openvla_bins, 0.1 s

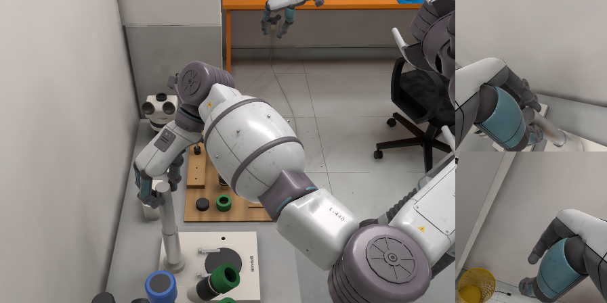R 165 -435 1636, -17 68 71, -97 -24 -1, 15, tips 22 33 154, 23 83 155, 9 55 93. L -137 83 954, 0 72 69, 70 -50 51, 22, tips 22 -34 153, 35 -75 155, 9 -76 154. Base. Camera 1893, 0 -71 -70

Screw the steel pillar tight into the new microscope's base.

128 128 128 128 128 128 32 128 128 128 128 128 128 128 128 128 127 129 128 128 128 128 14 128 128 128 128 128 128 128 128 128 128 128 128
